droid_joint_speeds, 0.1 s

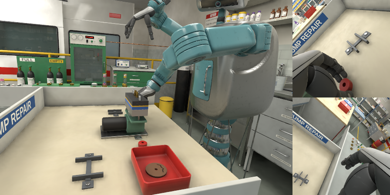R joints 128 21 -83 106 -96 96 -96, 465 -33 368, 0 0 -100, 100 0 0, 96, tips 15 -12 123, 21 106 124, 4 106 125. L joints 92 27 -113 117 35 -82 113, 468 99 18, 0 0 -100, -99 -16 0, 29, tips 15 -25 124, 24 -69 126, 6 -69 125. Torso joints 265. Base. Camera 535 834 284, -13 -96 -24, -99 12 6

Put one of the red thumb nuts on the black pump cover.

[0.00, 0.00, 0.00, 0.00, 0.00, 0.00, 0.00, 0.00, 0.000, 0.000, 0.000, 0.000, 0.000, 0.000, 0.000, 0.000, 0.000, 0.00, 0.00, 0.00, 0.00, 0.00, 0.00, 0.00, 0.78, 0.000, -0.017, 0.000, 0.000, 0.028, 0.000, 0.000, 0.017, 0.000, 0.000, 0.000, 0.000, 0.00]
